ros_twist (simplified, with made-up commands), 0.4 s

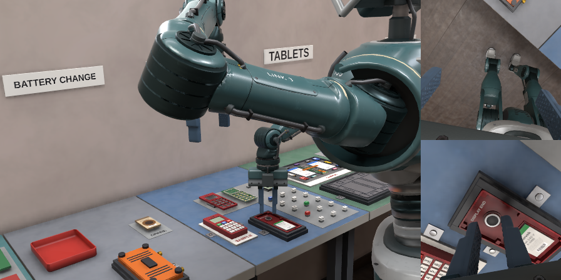R 372 -224 866, -3 10 -99, -94 -34 -1, 25. L 327 202 1211, -1 -1 -100, 0 -100 1, 110. Base. Camera -45 920 1401, 45 -86 -26, -89 -45 -4

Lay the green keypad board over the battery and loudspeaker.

right_twist: {linear: {x: 0.114, y: -0.112, z: 0.010}, angular: {x: -0.08, y: -0.03, z: 0.51}}
right_gripper: {position: 0.067}
left_twist: {linear: {x: 0.000, y: 0.000, z: 0.000}, angular: {x: 0.00, y: 0.00, z: 0.00}}
left_gripper: {position: 0.110}
cmd_vel: {linear: {x: 0.000, y: 0.000}, angular: {z: 0.000}}
